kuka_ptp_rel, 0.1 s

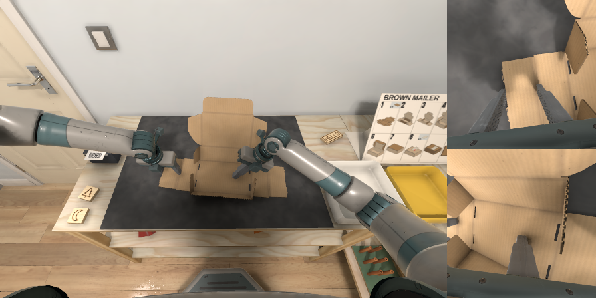R joints 33 30 -51 102 60 -76 57, 543 -61 16, 5 47 -88, -9 -88 -47, 0. L joints 83 41 -123 110 54 -51 80, 566 216 19, 24 -8 -97, -10 -99 6, 66. Torso joints 803. Base. Head -1 52. Camera 128 0 720, 62 -1 -79, -2 -100 0

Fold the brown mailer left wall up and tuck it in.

L: PTP_REL {A1 0.66, A2 0.79, A3 1.01, A4 1.51, A5 0.35, A6 -0.24, A7 1.01}
L: GRIP(64.3)
